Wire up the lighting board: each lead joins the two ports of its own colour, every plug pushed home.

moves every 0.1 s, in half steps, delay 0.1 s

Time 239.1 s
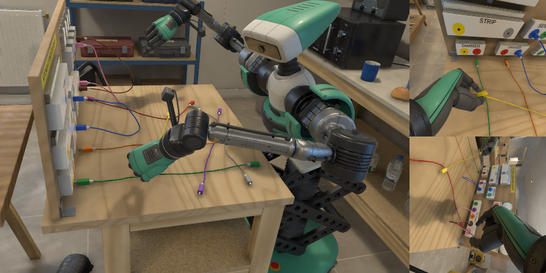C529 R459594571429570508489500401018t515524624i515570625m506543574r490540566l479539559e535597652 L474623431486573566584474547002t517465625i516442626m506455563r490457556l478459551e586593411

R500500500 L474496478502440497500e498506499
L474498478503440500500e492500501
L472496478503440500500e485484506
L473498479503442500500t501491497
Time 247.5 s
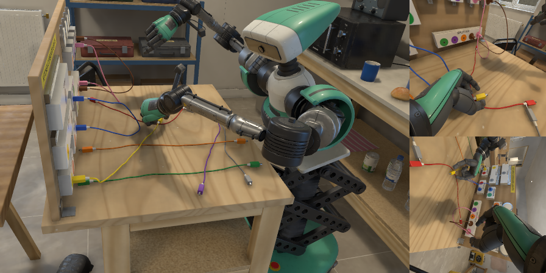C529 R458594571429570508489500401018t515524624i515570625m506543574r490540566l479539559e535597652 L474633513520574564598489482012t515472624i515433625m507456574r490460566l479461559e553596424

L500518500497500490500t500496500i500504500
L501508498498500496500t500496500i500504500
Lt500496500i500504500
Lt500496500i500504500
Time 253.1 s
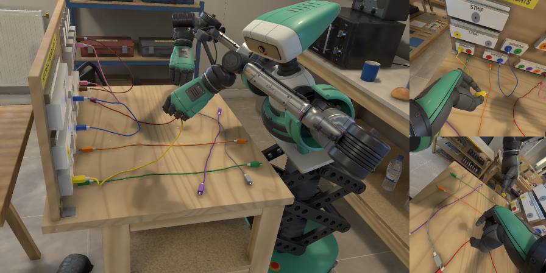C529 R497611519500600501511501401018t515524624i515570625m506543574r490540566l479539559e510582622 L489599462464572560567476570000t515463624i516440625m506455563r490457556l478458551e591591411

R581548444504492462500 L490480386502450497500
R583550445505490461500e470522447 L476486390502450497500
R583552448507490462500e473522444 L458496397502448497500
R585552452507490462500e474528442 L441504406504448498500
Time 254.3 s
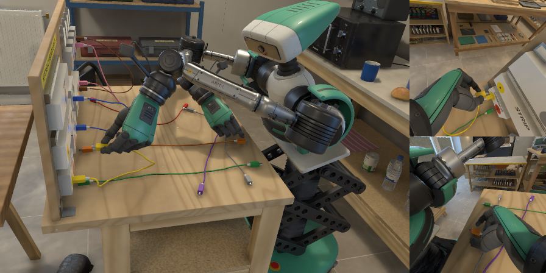C529 R539629495563575519529500404018t515524624i515570625m506543574r490540566l479539559e496599592 L455601413429570511480466592000t515463624i516440625m506455563r490457556l478458551e565583421

L482504497t502487495i502513495r500500499
L494502501t502492498i501508498l500500499
Lt502494498i501506498
Lt501494498
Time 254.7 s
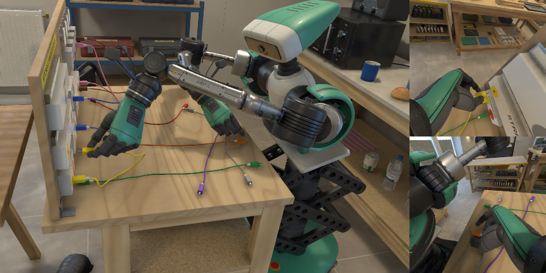C529 R539628495564574519529500404018t515524624i515570625m506543574r490540566l479539559e496600592 L450602412429570507476466591000t515463624i516440625m506455563r490457556l478458551e560583424

Ll501500500
Lr500500501
hold
hold
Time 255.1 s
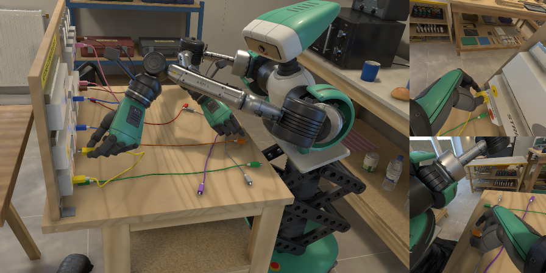C529 R539628495564574519529500404018t515524624i515570625m506543574r490540566l479539559e496600592 L450602412429570507476466591001t516463624i516440625m506455563r490457556l478458551e559583424

L491494495502498494500
L481490493504498488500
L478492496503498490500
L484498498
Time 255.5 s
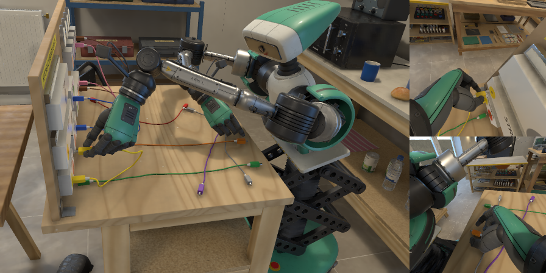C529 R539628495564574519529500404018t515524624i515570625m506543574r490540566l479539559e496600592 L447602411433573508473466590001t516463624i516440625m506455563r490457556l478458551e554582428

L488500496
L488498496
L486498499
L486500502
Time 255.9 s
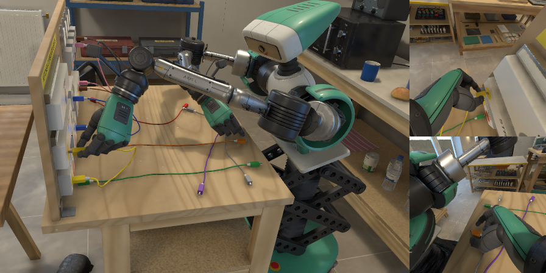C529 R539628495564574519529500404018t515524624i515570625m506543574r490540566l479539559e496600592 L445602410433574507473466590001t515463624i516439625m506455563r490457556l478458551e551582431

Lt501493498i501508498
Lt502491497i502510497
Lt502489497i502512497
Lt502488496i502513496r500500499
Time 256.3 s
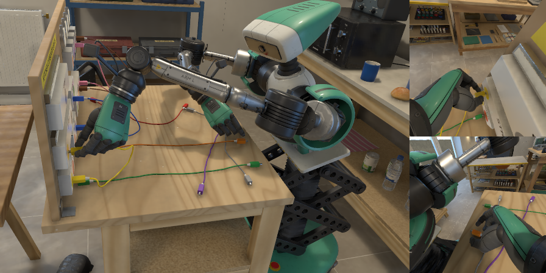C529 R539628495564574519529500404018t515524624i515570625m506543574r490540566l479539559e496600592 L444602411433574507473466590001t515463624i516439625m506455563r490457556l479458551e551582431

Lt502486495i502515495
Lt503485495i503517494
hold
L493502502t504475489i505526488r499500500l500500501
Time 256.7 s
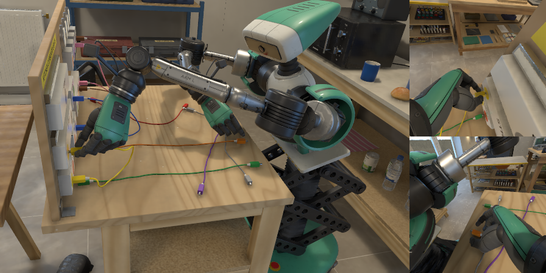C529 R539628495564574519529500404018t515524624i515570625m506543574r490540566l479539559e496600592 L444602411433574507472466590000t514462624i516440625m506455563r490457556l479458551e551582431

L488504506t505469484i506532483
L482508507t506468483i507534482
L479508507
L478508508t506469484
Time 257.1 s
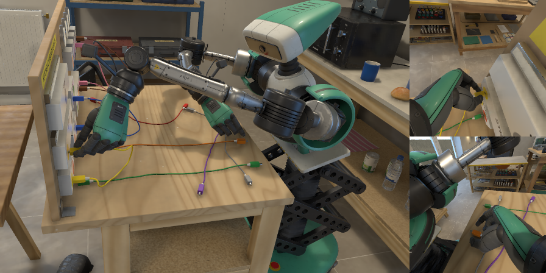C529 R539628495564574520529500404018t515524624i515570625m506543574r490540566l479539559e496600592 L443602411433574507472466590000t514461623i516440625m506455563r489457556l478458551e549583433

L479508511
L479510511
hold
hold
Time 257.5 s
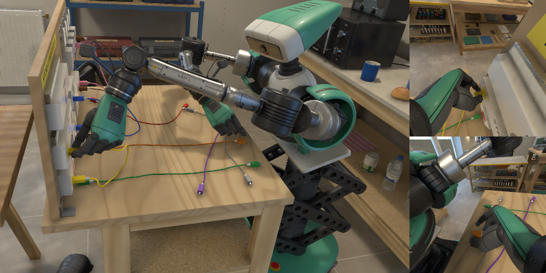C529 R540628495564575520529500404018t515524624i515570625m506543574r490540566l479539559e496600592 L442602411433574506471466590000t513460623i515439625m506455563r489457556l478458551e548583434

R496504499500502500500t500501500 L483508509t506471485i507533483
R493516492501514498500t500505500i499495500e498516509 L492504504t503486494i503517494
R491530488500522497500e498528516 L500500500t500501500i500501500
R493536489500518497500t500505500i500495500e498530516 L501498498i500499500
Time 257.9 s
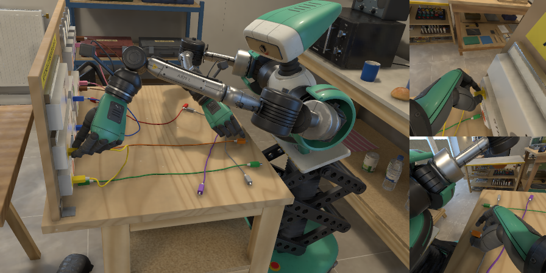C529 R539630494565574516524500403015t515526624i515568626m506543574r490540566l479539559e496600593 L442602411433574507472466590000t513460623i515438625m506455563r489457556l478458551e548583434

R496532495t500505500i501494500e499516507 Lt500502500i500499500
R501520498t500504500i501494500e500508503 Lt500502500i500499499
R502508501499502502500t500504500i500494500 Lt500504500i500499499
Rt500504500i500494500 Lt501512501i500492499m500499503r500501504l500500502
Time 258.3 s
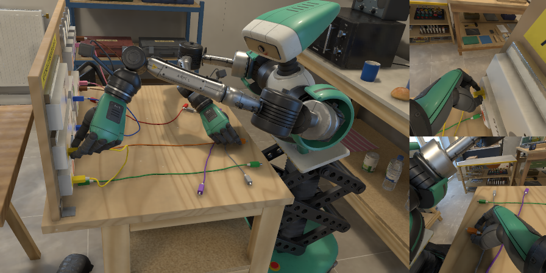C529 R538636493567574512518500402006t515532624i516561626m506543574r490540566l479539559e496605594 L442602411433574507473466590002t513462623i515435625m506455563r489457556l478458551e549582433

Rt500504500i501494500 L502500501t501512501i500492500m500501507l501502505
R500500500t500501500i500498500 Lt502510501i500495500m500500506r501503504l500501503
Rt500507498i501492497m500500499 Lt501505501i500501501m500500506r500501505l501502505
Rt501514495i502486494m500500497r500500497l500500497 Lm500501505r500501505l501501504
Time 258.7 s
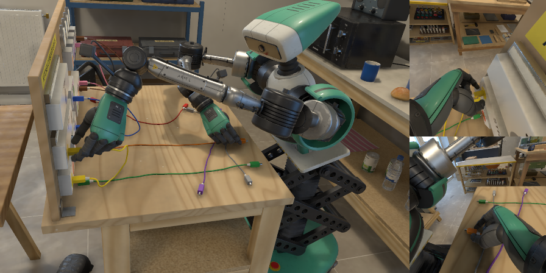C529 R538636493566574511517500402003t515533625i516559626m506543574r490540566l479539559e496605595 L442602411433574507473466590018t514474624i515428625m506455569r490460561l478460555e549582433

Rt501519493i503482492 Li500502500m500500502r500500504
Rt501515494i502486494m500500497r500500497l501500497 Lt500501500m500500502l500500502
Rt500509497i501491497m500500497r500500497l501501498 Lm500500502r500500501l500500501
Rt500507498i501493498m500500497r500500497l501501498 Lm500500502r500500501
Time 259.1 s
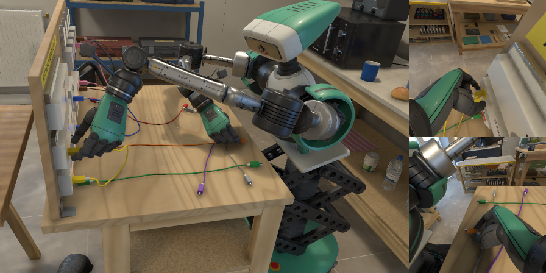C529 R538636493566574511517500402001t515534624i516557625m506544571r490540562l479539556e496605595 L442602411433574507473466590018t514476624i515430625m506456573r490460565l479461559e549582433

R500492500500502500500m500500497l500500498 L506496502m500501501
R500482500500506500500m500500497r500500497l500500498 L516490502
R495468504500514500500t501508498m500500497l500500498 L530478503501502498500
R484458511500524500500 L546468505500504497500
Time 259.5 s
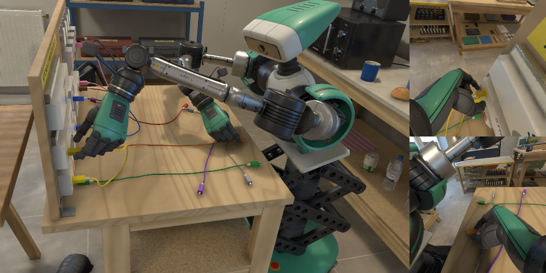C529 R538634493567574510515500401002t515534624i516558626m506544567r490540559l479540554e496604595 L444601411433574507473466590018t514476624i515430625m507456574r490460566l479461559e550582432

R467460520500536500500m500500497r500501498l500501498 L555466510499512494500e542486472
R448472531500546500500 L557474514500522487500e545486474
R433484537501554498500 L552484515500536480500
R425490541501556498500m500501499r499502499l500501499e539466591 L547492518498544476500
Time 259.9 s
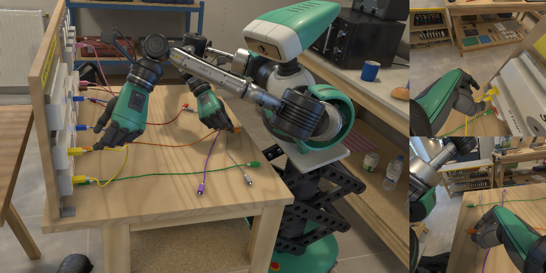C529 R529626497566574488483500401002t515534624i516558626m506544564r491541557l479541552e500598611 L456595414440579517484468593018t514477624i515430625m507457574r490460566l479461559e560579426

R424496542502558501500t501510497i501491497m500501499e544468584 L541498522498550473500
R426496544502558501500t501508498i501493498e547470580 L538500527495552474500
R427498545502558501500t502510497i502491497m500500499r500501499e546478571 L533502533494552472500
R427496545502556501500t502511496i502489496e549474564 L529502538491550473500
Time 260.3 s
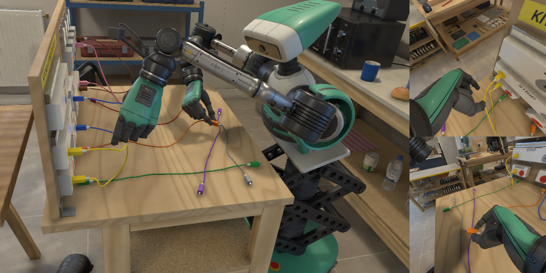C529 R515626504558574466450500413002t515534624i516558626m506545563r490542556l478542551e507593624 L464595419461587530508471595018t514477624i515430625m507457574r490460566l479461559e563579424

R429496543500556500500t502513496i502487495e548474555 L525502542490550474500
R430496545500558500500t501514495i502485494 L523504546487552477500
R430494545503558500500t502516495i503484494 L518504549486552479500
R431494543503558500500t502517494 L515504552483552479500
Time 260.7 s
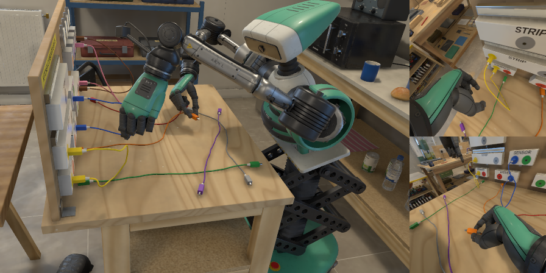C529 R498625513538574444417500444002t515534624i516557625m506545563r490543556l478542551e518588637 L470596429491595531540475588018t514477624i515430625m507457574r490460566l479461559e562578425

R430496542503558500500 L511506554480552480500
R430498542502558501500i502484493e512508514 L508508555479552481500
R428496541502558501500 L507508556479550484500
R428498541502558501500 L506508558478550486500e491486515
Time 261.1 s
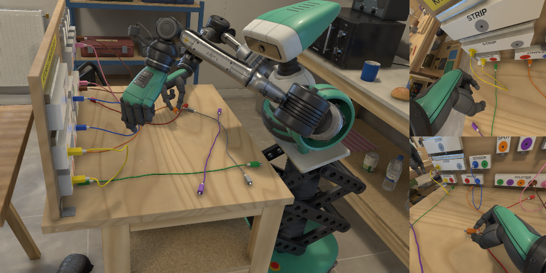C529 R485624520517574435403500475001t515535624i518557625m506545563r490543556l478542551e522588640 L473598438510598519563479575018t514477624i515430625m507457574r490460566l479461559e560577427

R428496538503558500500 L506508558477550487500
R429496536501560498500 L505508559476552489500
R429496533502560501500 L505508559475552493500
R427498532502560501500e477472462 L505510559474552495500
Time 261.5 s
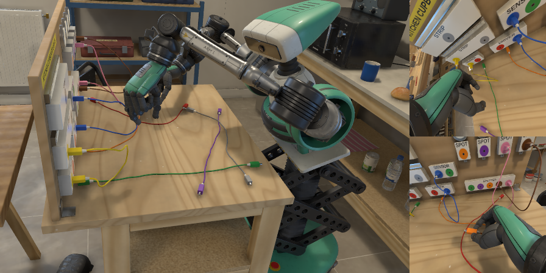C529 R467623529487574434402501520001t515535624i518557625m506545563r490543556l478542551e520587638 L474600450522597493586484548018t514477624i515430625m507457574r490460566l479461559e557575430

R425498528503558500500 L506508558474550498500
R425498525503558500500 L508508559474550498500
R424498522503558500500 L508508559474550500500e501492506
R423498518502560501500t503517494 L508510559475552503500e504490505
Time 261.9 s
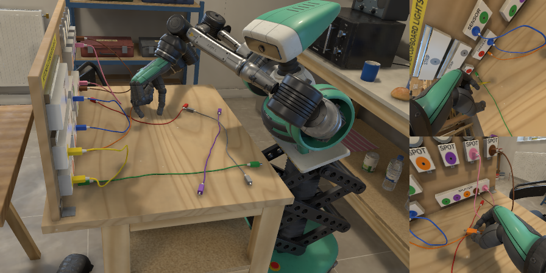C529 R453623534465574443415501553001t515535624i518557625m506545563r490543556l478542551e516582631 L475601459518594471597489521018t514477624i515430625m507457574r490460566l479461559e557574431

R421498514502560501500e462476415 L509510557475550506500
R420498509502560501500e463480408 L510510556475550506500
R420498502500556500500e464486399 L510510556475550509500
R421502494501554498500 L513510555477552510500
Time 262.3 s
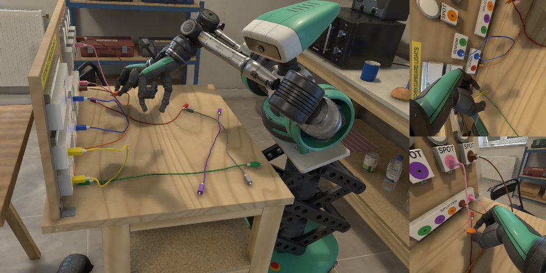C529 R434622537444574464447501585001t516535624i518557625m506545563r490543556l478542551e507577611 L476603472497586449598494484018t514477624i515430625m507457574r490460566l479461559e558572432

R423506488501548498500 L514512554479552514500
R429508483502538501500 L515512552481552515500
R444510484502524501500t501517494i501483493 L518512552482550517500
R460508489502514501500 L520508549482548517500
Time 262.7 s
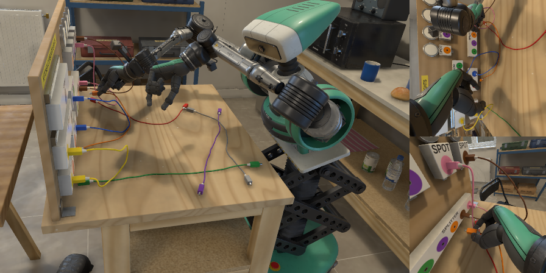C529 R421623536437575480470500595001t516535624i518557625m506545563r490543556l478542551e502580595 L477605481472577442589498454018t514477624i515430625m507457574r490460566l479461559e559573430

R478504493500506500500 L517506541486540515500
R491502495t501514496i503486495 L512506530491530511500
Rt501509497i502491497 L507504518495518506500
Rt500507498i501492498
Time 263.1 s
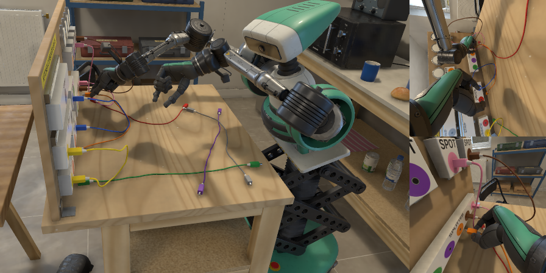C529 R417624535436575483474500597001t515535624i516557625m506545563r490543556l478542551e501583588 L479606489451568445575500434018t514477624i515430625m507457574r490460566l479461559e562576426

hold
L500498500500500500500
Rt501508498
hold
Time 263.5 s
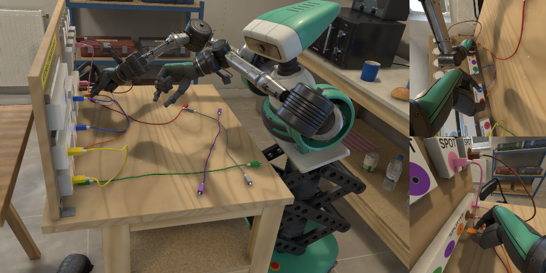C529 R417624535436575483474500597002t515534624i516558626m506545563r490543556l478542551e501583588 L479606489450567446573500432018t514477624i515430625m507457574r490460566l479461559e562577426

hold
R491492495500508500500
R486486489500512497500
R487488487500510497500
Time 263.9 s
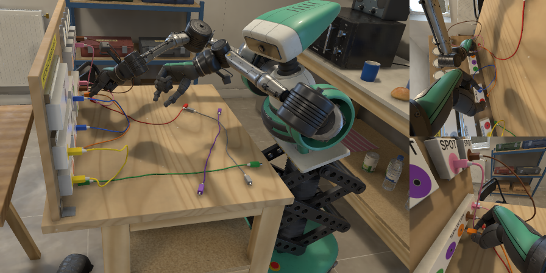C529 R415623534436575485478500598002t515534624i516558626m506545563r490543556l478542551e500584584 L479605489450567446574500432018t514477624i515430625m507457574r490460566l479461559e562577426

R488494493501504498500
R488500496
R489504494
R492504494t502510497i502489496
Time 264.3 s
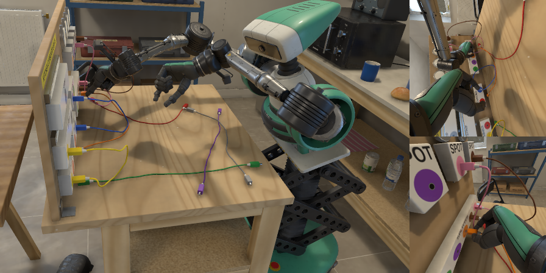C529 R413623533436576487480500598002t514534624i516558626m506545563r490543556l478542551e500584581 L479605489450567446574500432018t514477624i515430625m507457574r490460566l479461559e562576426

Rt502512497i502487496
Rt502508498i502491497
Rt502510497i502489496
R497500500t502512496i502487495
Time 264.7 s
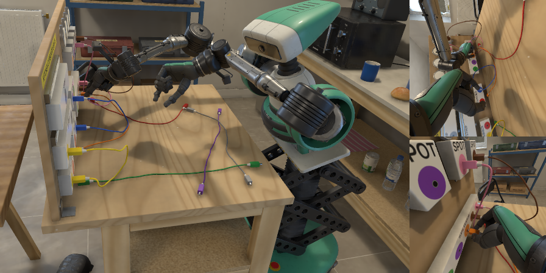C529 R413623532436576487480500598002t514535624i516558626m506545563r490543556l478542551e500585580 L479605489450567446574500432018t514477624i515430625m507457574r490460566l479461559e562577426

Rt502514496i502485495
Rt503516495i503484494
Rt503518494i503482493
Ri503481492
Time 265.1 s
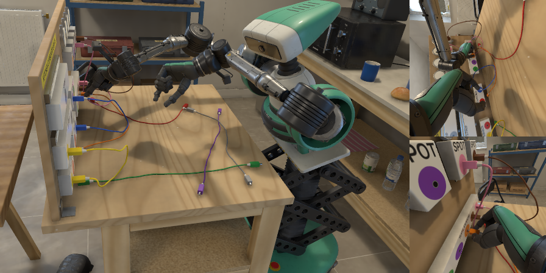C529 R412623532436576487480500598001t513535624i516557626m506545563r490543556l478542551e500585580 L479605489450567446574500432018t514477624i515430625m507457574r490460566l479461559e562577426

Rt503518494
hold
hold
hold
hold
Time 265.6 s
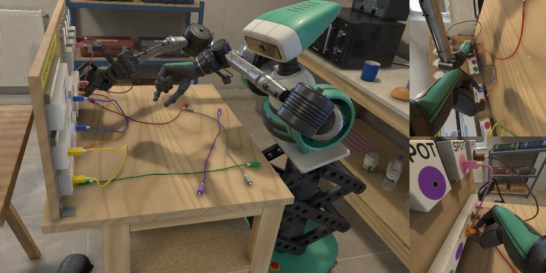C529 R412623532436576487480500598001t513535624i516557626m506545563r490543556l478542551e500585580 L479605489450567446574500432018t514477624i515430625m507457574r490460566l479461559e562577426

hold
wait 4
R500500500
hold
hold
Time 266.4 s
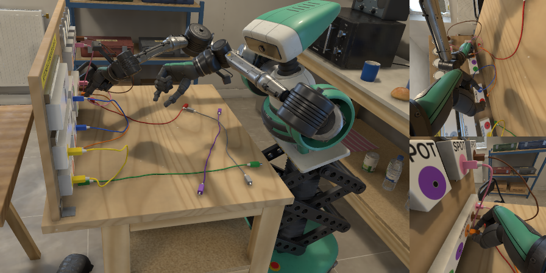C529 R412623532436576487480500598001t513535624i516557625m506545563r490543556l478542551e500585580 L479605489450567446574500432018t514477624i515430625m507457574r490460566l479461559e562577426

hold
Rt504517494i503483493
Rt503511497i502488496
Rt503509498i502491498
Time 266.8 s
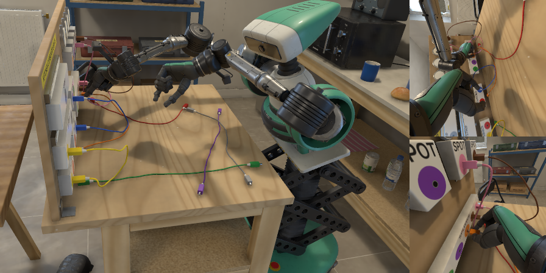C529 R412623532436576487480500598001t513535624i516557625m506545563r490543556l478542551e500585580 L479605489450567446574500432018t514477624i515430625m507457574r490460566l479461559e562577426

hold
Rt503511497i502488496
Rt503514496i502485495
R495502496t504522492i504477490m500500501r500500501l500500501
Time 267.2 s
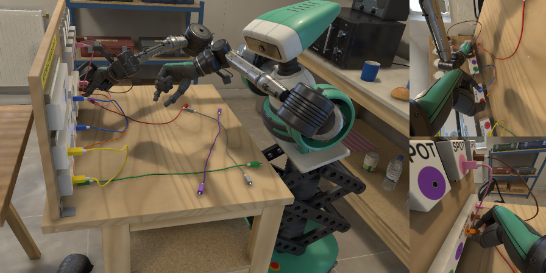C529 R412623532436576487480500598001t513535625i516557626m506545563r490543556l478542551e500585580 L479605489450567446574500432018t514477624i515430625m507457574r490460566l479461559e562577426

R492502491t505531486i506469484
R489506489t506535483i507465480
R487508487t507536482i508463479r500501499
R485510486m500500499l500500499
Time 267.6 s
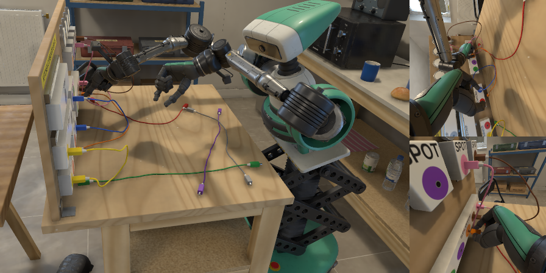C529 R412623532436576487480500598000t511537624i516557626m507545563r490542557l478542552e500586578 L479605489450567446574500432018t514477624i515430625m507457574r490460566l479461559e562576426

R487510485
hold
R498502496t517528489i505473485
Rt520518494i503485491
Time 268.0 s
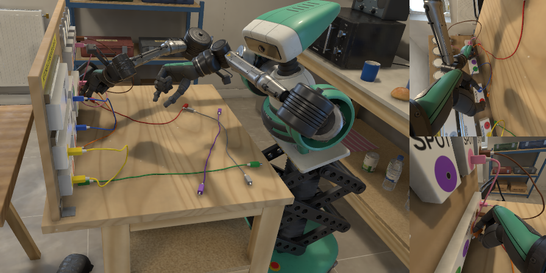C529 R409625529436576487480500598000t497547618i519542621m507545563r490543556l478542551e500588575 L479606489450567446574500432018t514477624i515430625m507457574r490460566l479461559e562577426

Rt508503500i498507506m500499500
Ri499506505
Rt508497503i498511507r499500499
Rt507498502i499506504
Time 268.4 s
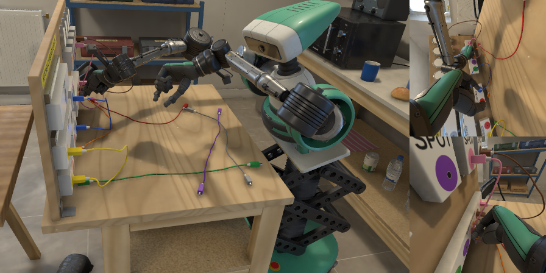C529 R409625529436576487480500598000t510557616i521531615m506546563r490543556l478542551e500588574 L479605489450567446574500432018t514477624i515430625m507457574r490460566l479461559e562577426

Rt507502500i500502501
Rt505479508i496520510m500497508r500497508l501498506
Rt505482508i497518510m500497511r501497511l501497509
Rt506484507
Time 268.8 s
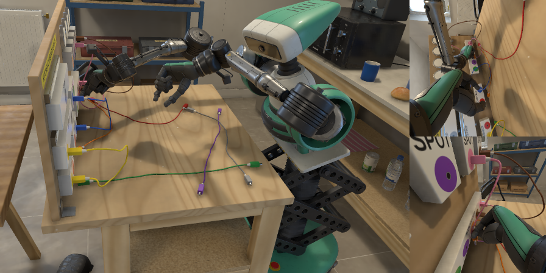C529 R409625529436576487480500598000t509552619i519537620m506544566r490541559l478540553e500588575 L479606489450567446574500432018t514477624i515430625m507457574r490460566l479461559e562577426

Rt507491505i499509504
Rt507493505
R510500503t507494505i498508504e501490511
R527500508t507497504e502480524 Le504494501
